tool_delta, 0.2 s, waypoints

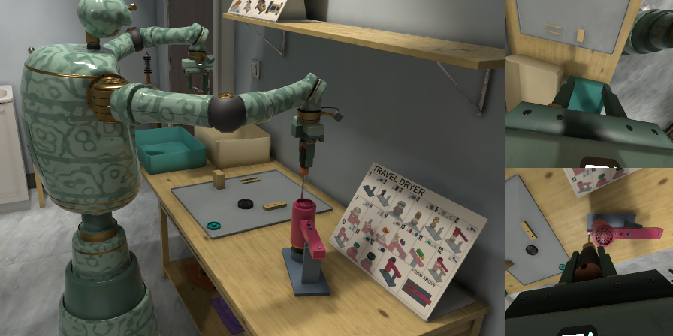R 171 480 1247, 1 100 0, 33 0 -95, 33. L -199 402 1759, 0 100 -1, -89 0 -46, 50. Base. Camera 792, 1 38 93, 100 -3 0

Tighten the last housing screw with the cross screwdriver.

R499503504500499560490 L500499500 B500500500
